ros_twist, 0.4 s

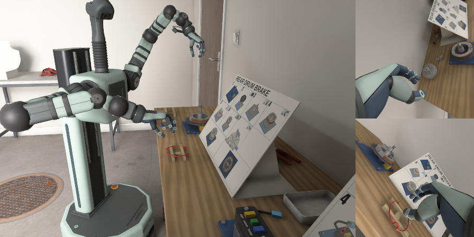R 469 -229 81, 40 22 -89, 74 50 46, 25, tips 13 20 105, 20 58 105, 5 58 105, -8 34 55. L 440 297 312, -1 1 -100, -99 17 1, 25, tips 12 -20 104, 19 -58 106, 5 -58 105, -8 -34 55. Base. Camera 764 -993 421, -30 89 -33, 95 32 0

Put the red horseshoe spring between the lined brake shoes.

right_twist: {linear: {x: -0.007, y: -0.080, z: -0.022}, angular: {x: 0.12, y: -0.05, z: -0.31}}
right_gripper: {position: 0.025}
right_thumb: {thumb_x: 0.000, thumb_y: 0.000, thumb_z: 0.000}
right_index: {index_x: 0.000, index_y: 0.000, index_z: 0.000}
right_middle: {middle_x: 0.000, middle_y: 0.000, middle_z: 0.000}
right_ring: {ring_x: 0.000, ring_y: 0.000, ring_z: 0.000}
left_twist: {linear: {x: 0.000, y: -0.001, z: 0.000}, angular: {x: 0.00, y: 0.00, z: 0.00}}
left_gripper: {position: 0.026}
left_thumb: {thumb_x: 0.000, thumb_y: 0.000, thumb_z: 0.000}
left_index: {index_x: 0.000, index_y: 0.000, index_z: 0.000}
left_middle: {middle_x: 0.000, middle_y: 0.000, middle_z: 0.000}
left_ring: {ring_x: 0.000, ring_y: 0.000, ring_z: 0.000}
cmd_vel: {linear: {x: 0.000, y: 0.000}, angular: {z: 0.000}}
